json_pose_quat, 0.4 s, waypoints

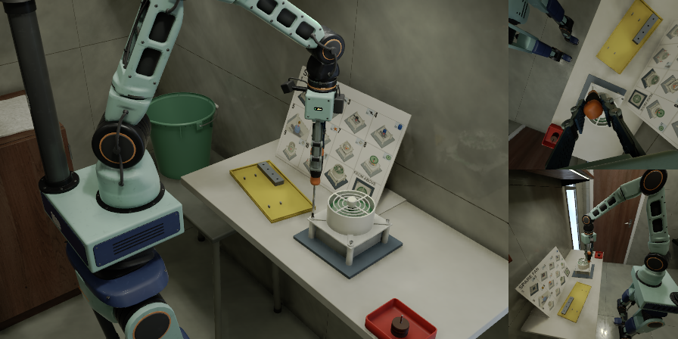R 439 -159 252, 1 0 -100, 77 64 1, 33. Base. Camera -381 -992 955, 51 67 -54, 80 -61 0
{"arm": {"position": [0.439, -0.159, 0.252], "rotation": [0.002, 0.422, 0.907, 0.003], "gripper": 0.033}, "base": [0.000, 0.000, 0.000]}

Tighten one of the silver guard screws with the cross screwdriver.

{"arm": {"position": [0.439, -0.160, 0.258], "rotation": [0.001, 0.364, 0.931, 0.003], "gripper": 0.000}}
